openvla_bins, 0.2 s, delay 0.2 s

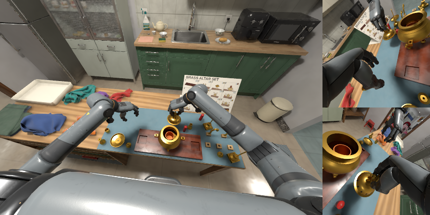R 91 40 700, 2 58 82, -100 -4 5, 14, tips 17 29 123, 25 61 125, 6 58 123, -13 42 57. L -186 56 658, -1 60 80, -79 49 -38, 52, tips 17 -12 123, 27 -81 125, 6 -81 125, -13 -40 66. Base. Camera 772, 0 -60 -80

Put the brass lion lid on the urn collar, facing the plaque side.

122 127 91 130 123 119 0 128 128 128 128 128 128 128 128 128 128 128 128 128 128 128 128 128 128 139 128 128 128 128 128 128 128 128 128 128 128 128 128 128 128
